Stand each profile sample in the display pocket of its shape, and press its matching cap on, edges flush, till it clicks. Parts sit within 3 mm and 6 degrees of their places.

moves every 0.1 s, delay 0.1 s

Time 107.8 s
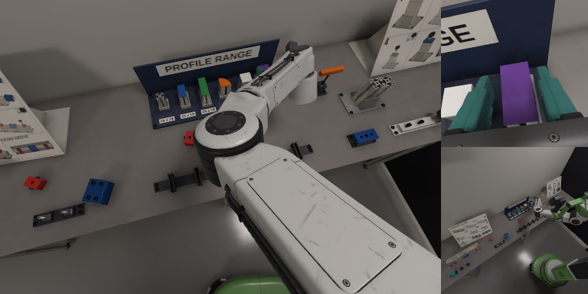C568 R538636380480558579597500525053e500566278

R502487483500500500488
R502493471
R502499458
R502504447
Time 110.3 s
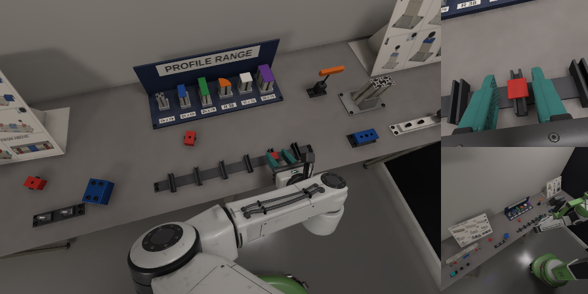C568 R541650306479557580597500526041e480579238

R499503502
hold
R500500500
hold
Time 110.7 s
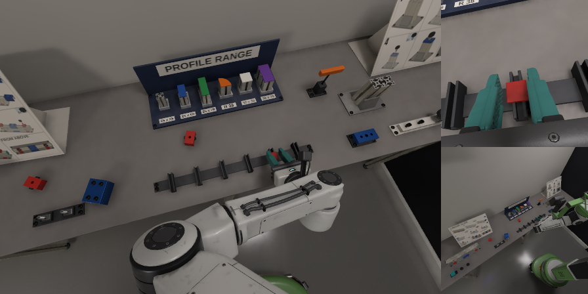C568 R540650307479557580597500525025e480579238

hold
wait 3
R500492500
R499484500
R492481503
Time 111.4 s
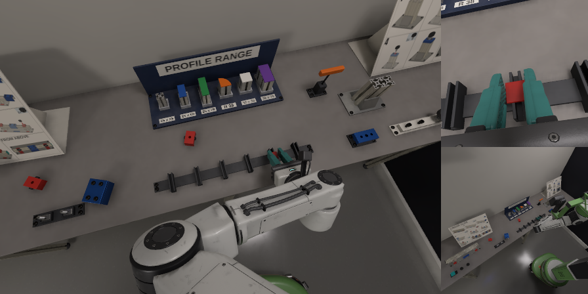C568 R540648307479557580597500525024e479578239

R483484507e487485496
R468486513e480476494
R454488518e475466493
R445489522e474460494
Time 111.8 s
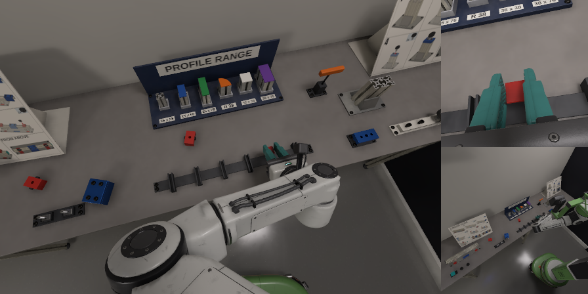C568 R528641312479557580597500525024e471568237

R441490523e477460494
R440491523e480461494
R440491523e483462495
R440490523e487465498
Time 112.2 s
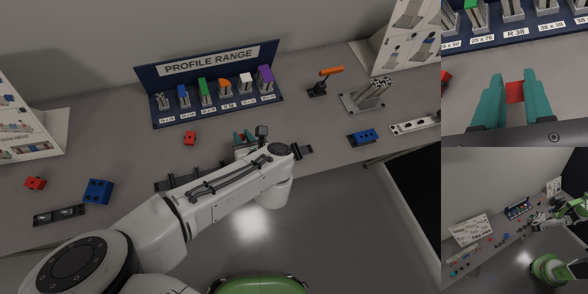C568 R503638321479557580597500525024e462552235

R440490524e490468501
R440491524e492471501
R440491524
R440492523
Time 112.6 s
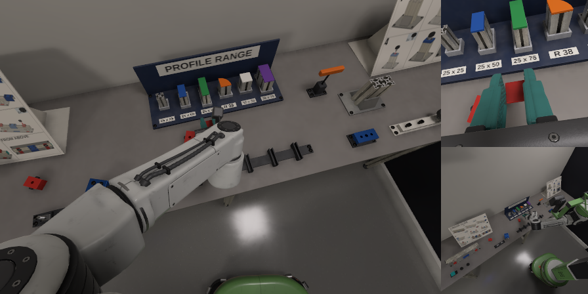C568 R478634332479557580597500525024e459539235

R441494523e499491503
R444497521e500497502
R449500519e502499507
R463503514
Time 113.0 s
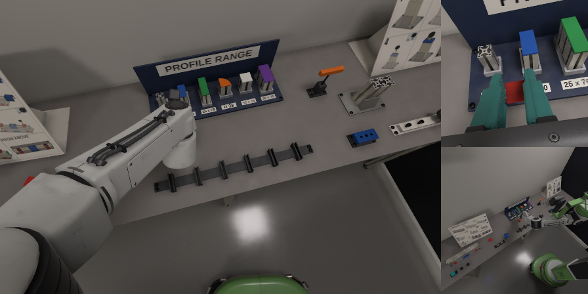C568 R454633341479557580597500525024e459537237

R477504509
R489503504
R496501502
hold
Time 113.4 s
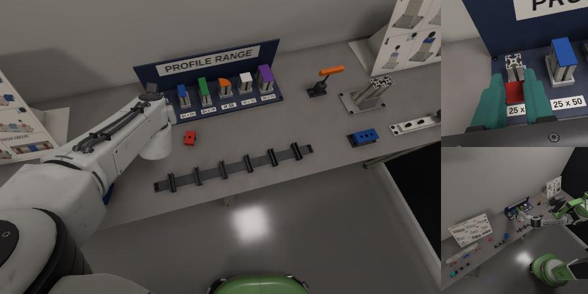C568 R447634343479557580597500525024e460538240

hold
R497500509
R495499519
R493499527
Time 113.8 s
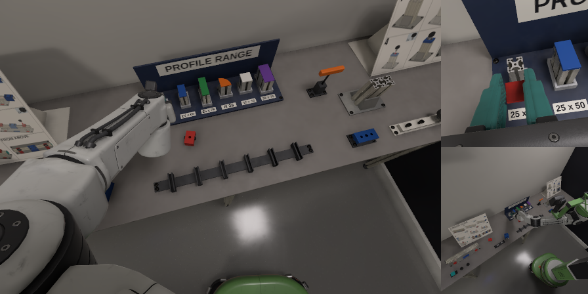C568 R446634349479557580597500525024e461538244

R493500529
R494502524
R496504515
R498506506
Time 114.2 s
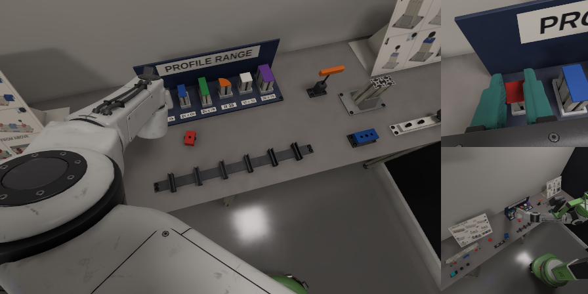C568 R443635357479557580597500525024e466539254

R500508502
R500508500
R500506500
hold
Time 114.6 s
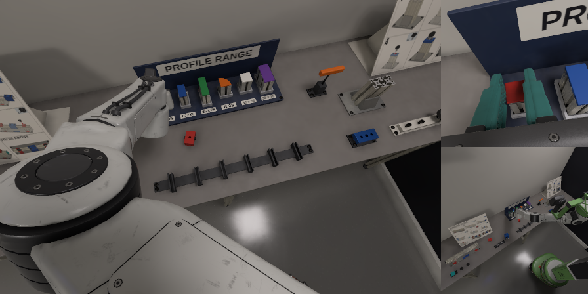C568 R443638357479557580597500525024e467543254

hold
hold
R500503500
R500507500
R501508500
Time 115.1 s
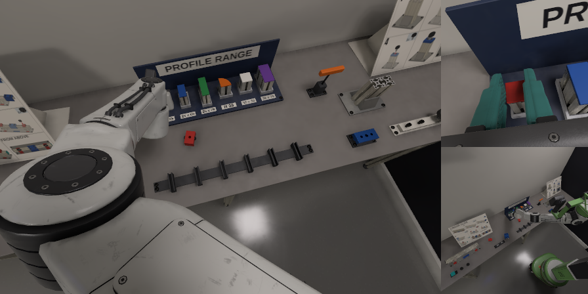C568 R443639358479556580597500525024e468544254

R500508499
hold
R500508499
hold
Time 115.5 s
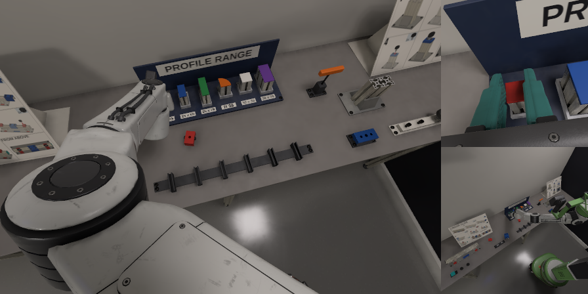C568 R443640358479556580597500525024e468545254

hold
hold
R501504499498500500516
R501501499
R500500499
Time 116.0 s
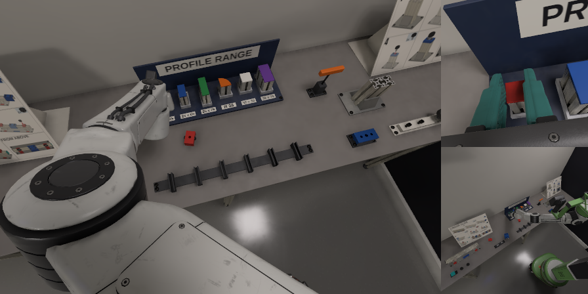C568 R443639358479556580597500525024e468544254

hold
hold
hold
hold
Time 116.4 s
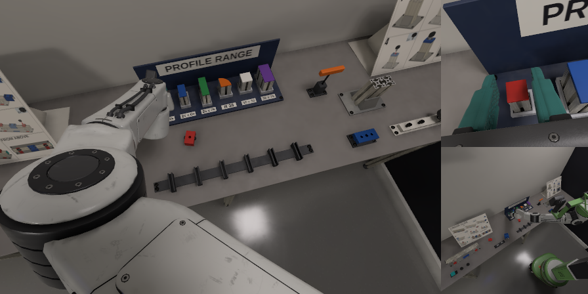C568 R443639357479557579597500525040e468544255

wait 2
R501493497
R502486493
R504480486
R505479483
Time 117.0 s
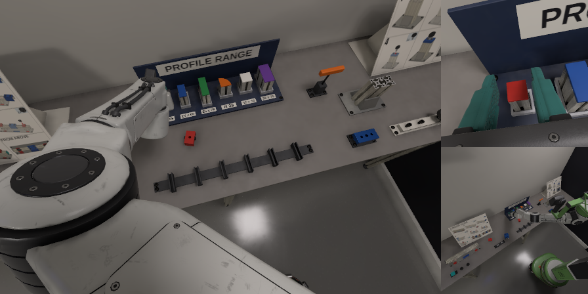C568 R444636355479557579597500525040e465539252

R503486488e490492481
Re495505486
hold
R500499500501501500540e499507493
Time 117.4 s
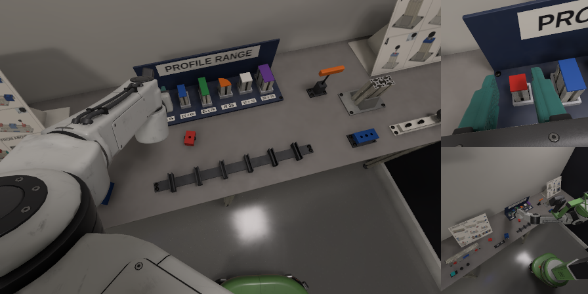C568 R445631351479557579597500525040e462537246

R503491487500501500540e492502477
R508480469500500500540
R511473455500500500540e482488441
R513472449500500500540e486492435
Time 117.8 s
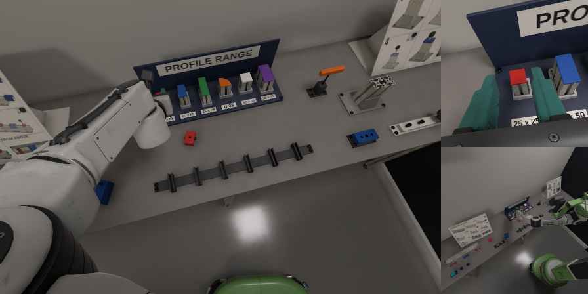C568 R448624340479557579597500525051e457535231

R513479448500500500540
R513487450500500500534
R511496460
R508502472
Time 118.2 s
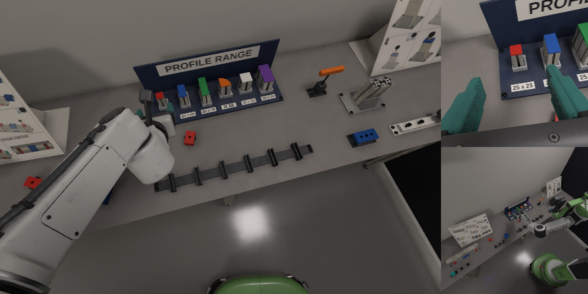C568 R453618320479557579597501526087e455534208

R505504484
hold
hold
hold
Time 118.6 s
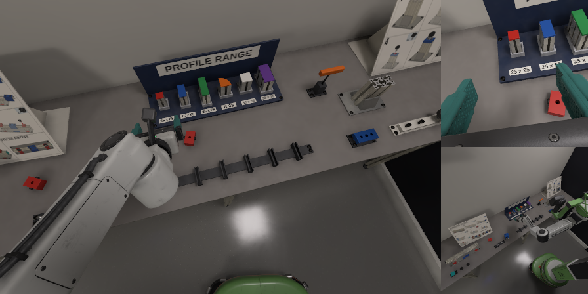C568 R454619316479557579597500525094e455535204

hold
hold
hold
hold
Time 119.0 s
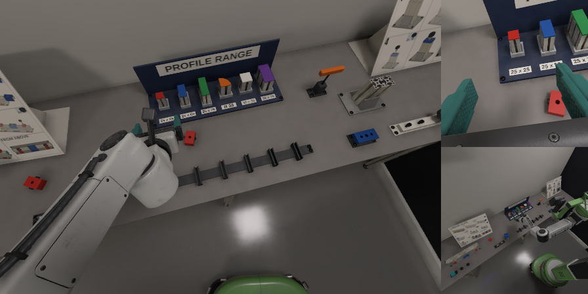C568 R454619316479557579597500525094e455535204

hold
hold
hold
hold
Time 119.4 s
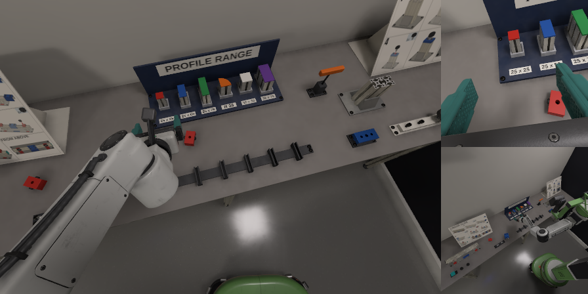C568 R454619316479557579597500525094e455535204

done
